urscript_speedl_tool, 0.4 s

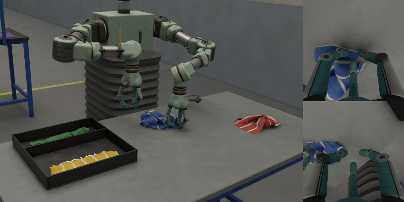R -68 555 1481, 0 100 0, -73 1 69, 34, tips 0 -25 147, 22 12 147, -22 12 146. L 140 640 1467, 0 100 0, 66 0 -75, 25, tips 0 20 147, 18 -10 146, -18 -10 146. Base. Camera 655, 1 34 94, 100 -4 0

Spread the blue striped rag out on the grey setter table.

speedl(in_tool([0.000, 0.000, 0.000, 0.00, 0.00, 0.00]), a=5) # right
rq_move(193) # right
set_thumb([0.000, 0.000, 0.000]) # right
set_index([0.000, 0.000, 0.000]) # right
set_middle([0.000, 0.000, 0.000]) # right
speedl(in_tool([0.000, 0.000, 0.000, 0.00, 0.00, 0.00]), a=5) # left
rq_move(232) # left
set_thumb([0.000, -0.017, 0.000]) # left
set_index([-0.012, 0.006, 0.001]) # left
set_middle([0.012, 0.006, 0.001]) # left
set_base([0.000, 0.000, 0.000])
